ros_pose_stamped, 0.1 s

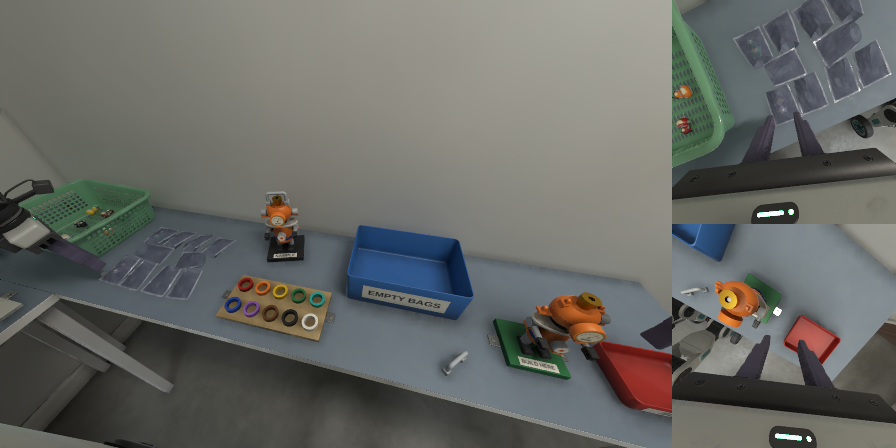R 421 -451 178, 0 0 -100, 40 -92 0, 51. L 381 720 81, 23 -8 -97, -28 -96 1, 36. Base. Head 13 40. Camera 153 19 529, 75 17 -64, 23 -97 0
right_pose: {position: {x: 0.4208, y: -0.4506, z: 0.1777}, orientation: {x: -0.979, y: -0.202, z: -0.001, w: 0.002}}
right_gripper: {position: 0.0508}
left_pose: {position: {x: 0.3809, y: 0.7198, z: 0.0805}, orientation: {x: 0.982, y: -0.140, z: 0.123, w: 0.024}}
left_gripper: {position: 0.0364}
base: {forward: 0.0000, left: 0.0000, turn_left: 0.000}
head: {pan: 0.230, tilt: 0.699}

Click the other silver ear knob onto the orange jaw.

right_pose: {position: {x: 0.4210, y: -0.4506, z: 0.1776}, orientation: {x: -0.979, y: -0.202, z: 0.000, w: 0.002}}
left_pose: {position: {x: 0.3828, y: 0.7466, z: 0.0596}, orientation: {x: 0.985, y: -0.124, z: 0.120, w: 0.014}}
